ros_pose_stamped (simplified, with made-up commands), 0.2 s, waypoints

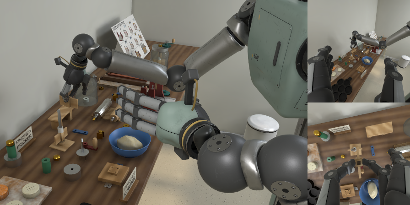R 713 -338 223, 30 -15 -94, -44 -90 1, 12, tips 0 -15 144, 23 78 145, 0 14 146, -23 77 145. L 438 224 504, 29 -95 -13, -95 -27 -11, 126, tips 0 76 145, 23 -74 147, 0 -74 147, -23 -74 147. Base. Camera 509 766 792, -10 -88 -47, -100 8 6
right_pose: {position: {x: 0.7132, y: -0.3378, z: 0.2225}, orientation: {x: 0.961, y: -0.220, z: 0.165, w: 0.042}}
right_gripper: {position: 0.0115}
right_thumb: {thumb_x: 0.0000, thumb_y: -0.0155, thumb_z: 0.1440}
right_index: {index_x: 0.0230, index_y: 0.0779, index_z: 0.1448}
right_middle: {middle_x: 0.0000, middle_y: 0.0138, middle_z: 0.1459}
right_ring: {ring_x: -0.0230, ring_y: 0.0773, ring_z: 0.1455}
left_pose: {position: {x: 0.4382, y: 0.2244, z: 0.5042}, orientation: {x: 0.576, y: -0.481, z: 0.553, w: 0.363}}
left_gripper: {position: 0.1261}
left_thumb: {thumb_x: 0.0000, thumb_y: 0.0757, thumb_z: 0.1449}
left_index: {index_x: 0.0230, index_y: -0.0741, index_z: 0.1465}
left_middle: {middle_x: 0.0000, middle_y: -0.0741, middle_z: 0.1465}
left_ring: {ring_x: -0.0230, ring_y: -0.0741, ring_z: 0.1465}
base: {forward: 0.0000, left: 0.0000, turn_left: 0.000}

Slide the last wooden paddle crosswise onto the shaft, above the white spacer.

right_pose: {position: {x: 0.7345, y: -0.3356, z: 0.2217}, orientation: {x: 0.960, y: -0.220, z: 0.165, w: 0.047}}
right_gripper: {position: 0.0000}
right_thumb: {thumb_x: 0.0000, thumb_y: 0.0050, thumb_z: 0.1341}
right_index: {index_x: 0.0230, index_y: 0.0780, index_z: 0.1447}
right_middle: {middle_x: 0.0000, middle_y: -0.0157, middle_z: 0.1306}
right_ring: {ring_x: -0.0230, ring_y: 0.0772, ring_z: 0.1455}
left_pose: {position: {x: 0.4386, y: 0.2246, z: 0.5041}, orientation: {x: 0.576, y: -0.481, z: 0.553, w: 0.362}}
